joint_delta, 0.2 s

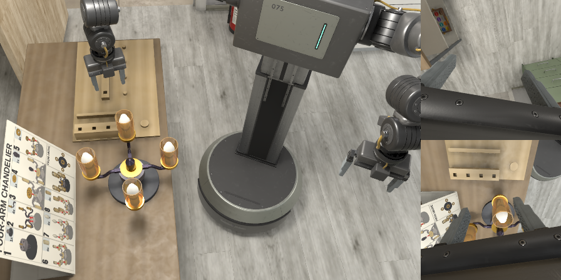R joints 131 73 -131 119 -84 9 91, 386 -492 310, 0 0 -100, -67 75 0, 72. L joints 133 34 -123 105 -75 32 155, 506 291 444, 0 0 -100, 0 100 0, 110. Torso joints 897. Base. Camera 1109 33 1369, -52 -13 -85, -34 94 6

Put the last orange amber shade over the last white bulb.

done
